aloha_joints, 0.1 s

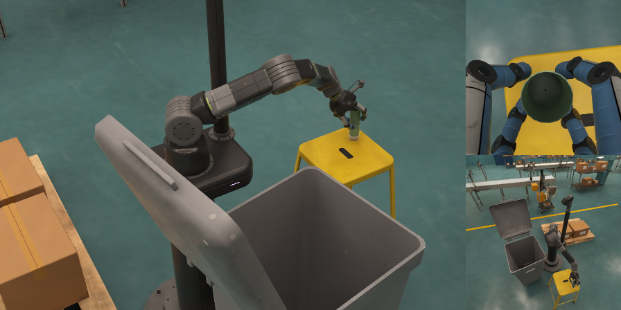R joints -64 63 46 84 92 -36 22, -10 693 744, 6 54 -84, 64 -67 -38, 44, tips 0 -29 146, 29 0 147, 0 31 147, -28 0 147. Camera 1562 -626 2183, -70 36 -62, 48 88 -4
[-1.118, 1.093, 0.807, 1.463, 1.610, -0.627, 0.389, 0.29, 0.000, -0.029, 0.146, 0.029, 0.000, 0.147, 0.000, 0.031, 0.147, -0.028, 0.000, 0.147]

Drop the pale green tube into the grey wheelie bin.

[-1.113, 1.083, 0.815, 1.467, 1.620, -0.633, 0.380, 0.17, 0.000, -0.020, 0.143, 0.016, 0.000, 0.143, 0.000, 0.019, 0.143, -0.019, 0.000, 0.143]
